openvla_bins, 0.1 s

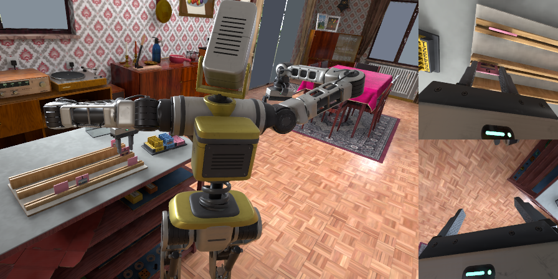R 307 -119 1242, -10 89 44, -98 -1 -21, 110. L -385 43 1206, -10 89 44, -67 27 -69, 47. Base. Camera 684, 10 -89 -44

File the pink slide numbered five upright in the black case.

128 128 128 128 128 128 255 129 122 125 128 128 128 99 128 128 128
